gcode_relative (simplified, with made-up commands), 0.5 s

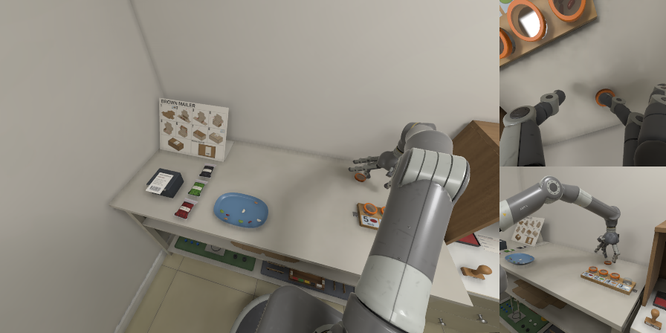R 786 -76 81, 6 1 -100, 22 98 2, 62, tips 0 -44 176, 30 122 159, 0 41 178, -30 124 157. Base. Camera 10 195 764, 60 33 -73, 48 -88 0

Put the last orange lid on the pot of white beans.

G91 G1 X50.4 Y52.9 Z-42.4 A-1.8 B-1.5 C10.6 S63.2
